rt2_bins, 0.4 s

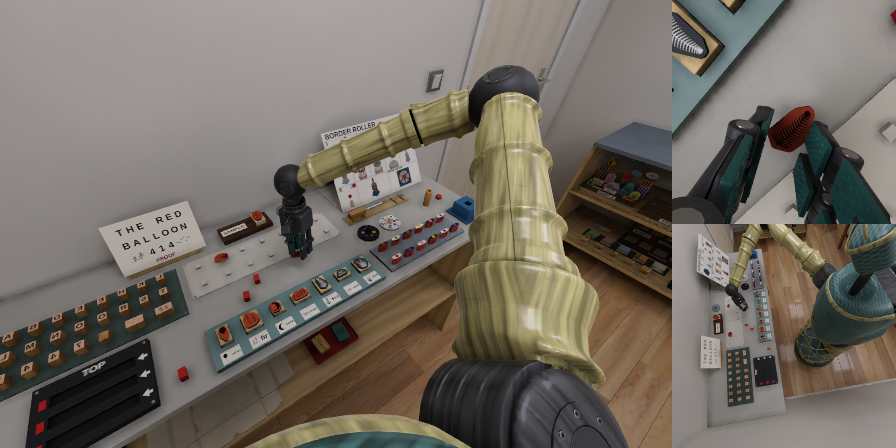R 663 -373 59, -5 0 -100, 94 35 -5, 30. Base. Head -40 40. Camera 115 -56 682, 59 -49 -65, -64 -77 0

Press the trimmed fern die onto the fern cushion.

0 108 130 129 125 125 72 202 128 128 128 128 128
